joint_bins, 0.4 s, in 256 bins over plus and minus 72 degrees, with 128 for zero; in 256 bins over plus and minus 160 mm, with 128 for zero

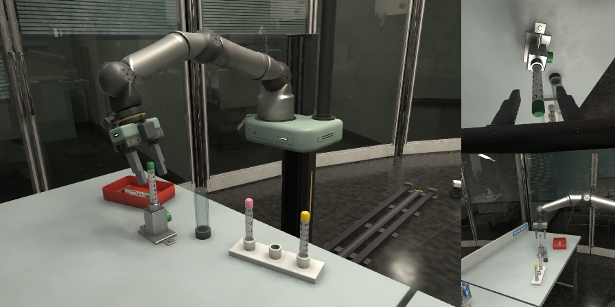R joints 0 67 28 43 -5 74 -91, 725 193 156, -9 33 -94, -97 -26 0, 54. Torso joints 585. Camera 1100 844 425, -66 -69 -29, -72 70 -3

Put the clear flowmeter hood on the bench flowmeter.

120 127 125 113 118 146 115 124 128
